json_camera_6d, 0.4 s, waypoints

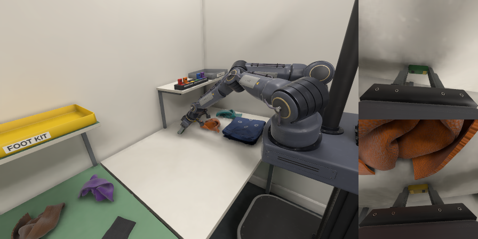R 132 -1 1314, -25 59 77, -81 31 -50, 51. L 18 78 1164, -42 68 60, -47 40 -79, 51. Base. Camera 563, -9 -91 -41
{"right": {"position": [0.132, -0.001, 1.314], "rotation": [0.535, 0.747, -0.395, -0.806, 0.311, -0.504], "gripper": 0.051}, "left": {"position": [0.018, 0.078, 1.164], "rotation": [0.774, 0.615, -0.151, -0.472, 0.399, -0.786], "gripper": 0.051}, "base": [0.000, 0.000, 0.000]}

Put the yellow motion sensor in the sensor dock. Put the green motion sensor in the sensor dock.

{"right": {"position": [0.133, -0.004, 1.313], "rotation": [0.535, 0.746, -0.396, -0.806, 0.311, -0.504], "gripper": 0.041}, "left": {"position": [0.019, 0.076, 1.161], "rotation": [0.773, 0.616, -0.151, -0.472, 0.399, -0.786], "gripper": 0.041}, "base": [0.000, 0.000, 0.000]}
